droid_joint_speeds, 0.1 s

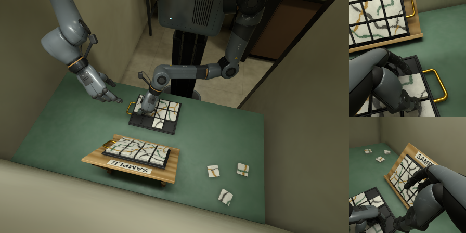R joints 57 95 -59 122 119 -44 5, 502 -207 278, -27 32 -91, 83 56 -4, 42, tips 17 6 124, 27 86 125, 6 44 75, -13 40 66. L joints 16 8 -67 96 -10 -66 94, 427 -163 36, -6 -46 -88, -99 -12 12, 31, tips 17 -13 124, 26 -76 125, 6 -45 64, -14 -42 57. Torso joints 773. Base. Camera 797 70 825, -42 -5 -91, -22 97 5

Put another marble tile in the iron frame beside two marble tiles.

[0.00, -0.01, 0.00, 0.00, -0.01, 0.00, 0.01, 0.56, 0.000, 0.000, 0.000, 0.000, 0.000, 0.000, 0.000, 0.000, 0.000, 0.000, 0.000, 0.000, 0.06, -0.06, 0.03, -0.13, 0.03, 0.05, -0.01, 0.83, -0.010, 0.060, 0.010, 0.010, -0.060, 0.020, 0.000, 0.000, 0.000, 0.000, 0.000, 0.000, 0.000, 0.000, 0.000, 0.00]
